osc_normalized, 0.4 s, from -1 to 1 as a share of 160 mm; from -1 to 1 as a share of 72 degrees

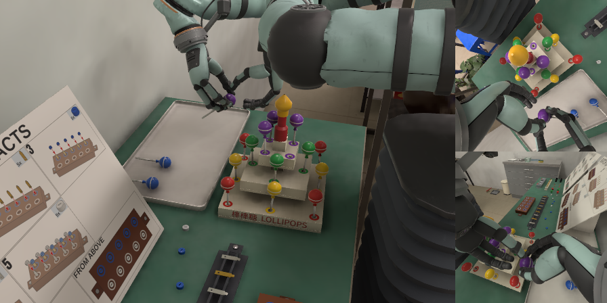R 464 -137 976, -65 -13 -75, 21 92 -34, 18, tips 13 24 104, 21 54 105, 5 55 105. L 437 -135 986, 79 -14 -60, 62 12 78, 32, tips 13 -17 104, 20 -62 105, 6 -62 106. Base. Camera 403 713 1398, 6 -84 -54, -100 -8 2

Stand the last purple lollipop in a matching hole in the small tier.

[0.000, 0.000, 0.000, 0.000, 0.000, 0.000, 0.93, 0.000, 0.000, 0.000, 0.000, 0.000, 0.000, 0.000, 0.000, 0.000, 0.092, -0.014, -0.074, -0.013, 0.009, -0.014, 0.50, -0.001, -0.049, 0.000, 0.000, 0.051, 0.000, 0.000, 0.041, -0.006, 0.000, 0.000, 0.000]
